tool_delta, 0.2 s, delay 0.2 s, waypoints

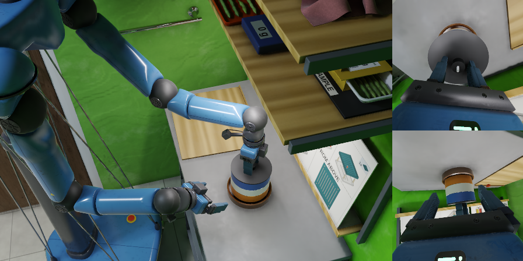R 8 1123 735, 58 66 49, -65 0 76, 94. L 142 1104 843, 1 100 -1, 46 0 89, 48. Base. Camera 1258, -3 74 67, 100 4 0

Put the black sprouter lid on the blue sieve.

R500500500 L500500498500499500506 B500500500
